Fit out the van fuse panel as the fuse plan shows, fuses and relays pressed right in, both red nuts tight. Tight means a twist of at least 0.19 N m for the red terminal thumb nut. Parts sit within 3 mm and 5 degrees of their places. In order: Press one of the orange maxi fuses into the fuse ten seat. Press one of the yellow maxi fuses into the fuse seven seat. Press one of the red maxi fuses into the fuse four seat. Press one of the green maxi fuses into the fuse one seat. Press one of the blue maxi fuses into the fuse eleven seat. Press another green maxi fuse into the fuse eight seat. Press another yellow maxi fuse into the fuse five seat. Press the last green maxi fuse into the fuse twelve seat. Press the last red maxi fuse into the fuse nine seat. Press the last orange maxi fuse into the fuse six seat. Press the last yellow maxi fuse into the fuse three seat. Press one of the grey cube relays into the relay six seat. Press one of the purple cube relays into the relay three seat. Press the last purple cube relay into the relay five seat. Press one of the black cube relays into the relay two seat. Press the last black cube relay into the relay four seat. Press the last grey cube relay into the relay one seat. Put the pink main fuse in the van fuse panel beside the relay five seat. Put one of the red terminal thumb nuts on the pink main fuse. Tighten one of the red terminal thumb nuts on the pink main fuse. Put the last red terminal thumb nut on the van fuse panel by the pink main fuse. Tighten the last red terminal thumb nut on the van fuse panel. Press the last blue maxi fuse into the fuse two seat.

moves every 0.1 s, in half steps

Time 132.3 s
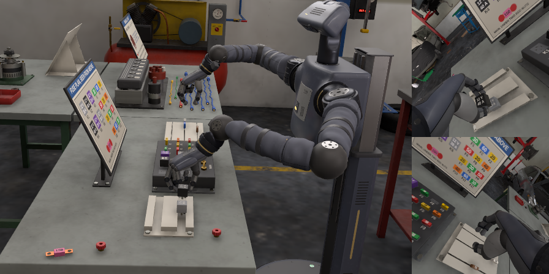C520 R491636736500600500400500495023t514528624i524566625m506565625r490540566l478539560e565597801 L491656584500600500600500504025t515474624i524435626m507433625r490460561l479460554e582611536

L493496605i498511497m499509497r500500497l500500498
L495500607
L495500607
L493500605r500499498l500499499
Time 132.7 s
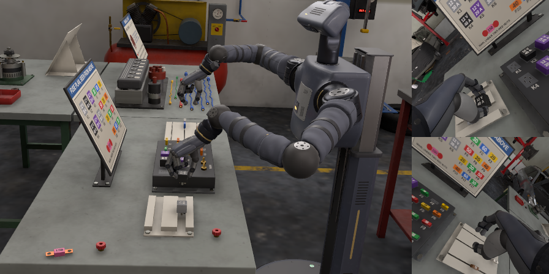C520 R491636736500600500400500495023t514528624i524566625m506565625r490540566l478539560e565597801 L490656608500600500600500504025t515474624i524435626m506433625r490460558l479460552e567615543

L493500605e425510554
L494500601
L495500593r499499499l500499499
L496502579
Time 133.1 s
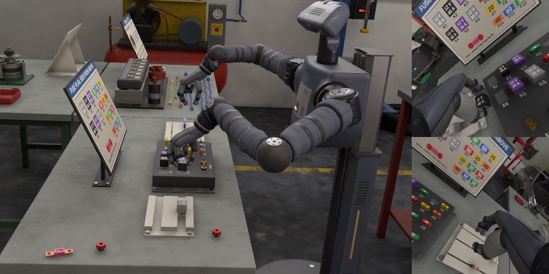C520 R491636736500600500400500495023t514528624i524566625m506565625r490540566l478539560e565597801 L489656629500600500600500504025t515474624i524435626m506433625r490459557l478459551e552618556

L496504563
L498508540r500498499
L500512522
L501510510
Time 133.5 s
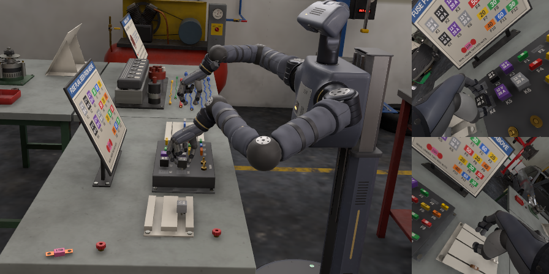C520 R491636736500600500400500495023t514528624i524566625m506565625r490540566l478539560e565597801 L488658636500600500600500504025t515474624i524435626m506433625r490457556l478458551e546620563

L500508502
hold
L500502498
hold
hold
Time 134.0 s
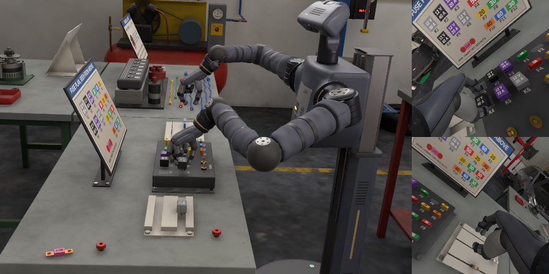C520 R491636736500600500400500495023t514528624i524566625m506565625r490540566l478539560e565597801 L488659637500600500600500504025t515474624i524435626m506433625r490457556l478458551e546621564

L498506500500496498500
L496512500500492498500
L496514500
L498514500
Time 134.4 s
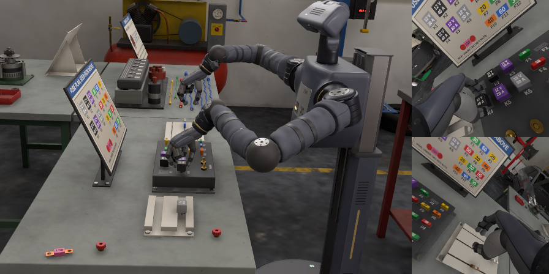C520 R491636736500600500400500495023t514528624i524566625m506565625r490540566l478539560e565597801 L488661637500600500600500507025t515474624i524435626m506434625r490457556l478458551e545622565

L500510500
hold
hold
L500512500t503477493i498513496m499510496
